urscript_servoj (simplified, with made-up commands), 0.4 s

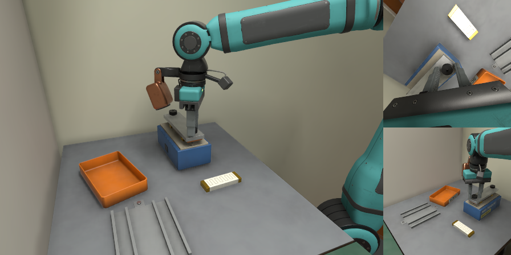R joints 1 -14 115 0 78 2, 512 -6 117, 0 0 -100, 5 100 0, 36. Camera 436 609 402, 12 -90 -42, -99 -13 0
servoj([0.0139, -0.2393, 2.0147, 0.0028, 1.3640, 0.0320])
rq_move(172)

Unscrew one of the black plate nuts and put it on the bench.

servoj([0.0136, -0.2383, 2.0138, 0.0022, 1.3667, -0.5236])
rq_move(209)
